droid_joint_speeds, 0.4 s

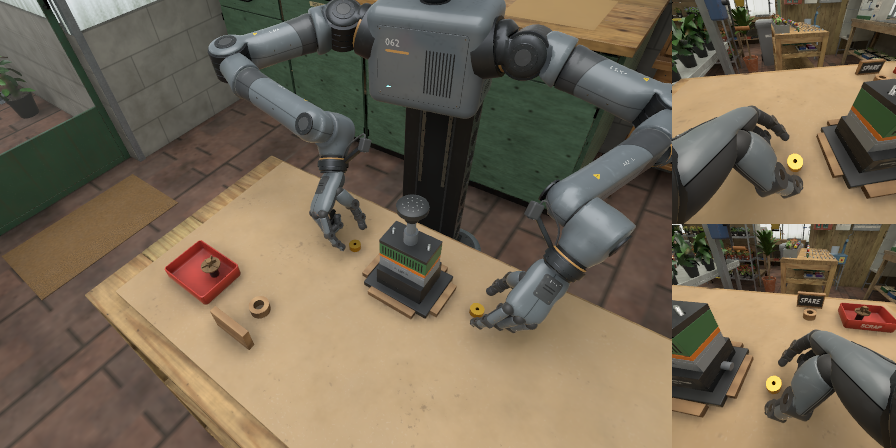R joints 69 60 -70 118 -133 60 -66, 516 4 907, 8 54 -83, 95 -30 -10, 36, tips 17 9 124, 26 79 125, 6 44 75, -13 40 66. L joints 12 79 -16 111 88 -48 37, 569 312 909, -7 -53 -84, -100 -2 10, 37, tips 17 -10 124, 27 -83 125, 6 -43 75, -13 -40 66. Torso joints 600. Base. Camera 1035 326 1575, -58 -39 -72, -48 87 -8

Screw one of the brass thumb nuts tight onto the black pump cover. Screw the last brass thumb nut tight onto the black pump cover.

[-0.05, -0.11, -0.05, -0.07, -0.13, -0.01, 0.05, 0.71, 0.000, 0.009, 0.000, -0.001, -0.015, 0.000, 0.000, 0.000, 0.000, 0.000, 0.000, 0.000, -0.03, -0.06, -0.08, 0.02, -0.13, 0.08, 0.05, 0.69, 0.000, -0.006, 0.000, -0.001, 0.015, 0.000, 0.000, 0.000, 0.000, 0.000, 0.000, 0.000, 0.000, 0.000, 0.000, 0.000]
